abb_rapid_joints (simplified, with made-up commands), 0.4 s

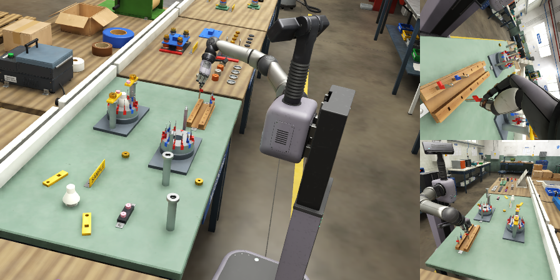R joints 104 58 75 52 -42 -96 -117, 525 -344 119, 24 9 -97, -31 95 1, 0, tips 13 32 104, 14 46 105, 5 37 61, -9 34 54. Torso joints 721. Base. Camera -157 1504 1000, 27 -82 -51, -92 -37 11
MoveAbsJ [104.1,58.3,74.8,52.1,-42.2,-95.8,-117.4], v10, fine, tool0;
g_MoveTo 0.0;
Set_thumb [12.6,32.0,104.4];
Set_index [14.0,45.9,104.9];
Set_middle [5.4,36.5,60.7];
Set_ring [-8.7,33.9,54.1];
Set_torso [721.0];
Set_base [0.0,0.0,0.0];

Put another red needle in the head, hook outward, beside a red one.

MoveAbsJ [109.2,56.0,77.0,67.4,-40.3,-97.3,-111.2], v300, fine, tool0;
Set_thumb [12.8,32.5,103.5];
Set_index [14.3,44.4,105.2];
Set_middle [5.5,36.7,61.5];
Set_ring [-8.7,33.9,54.6];
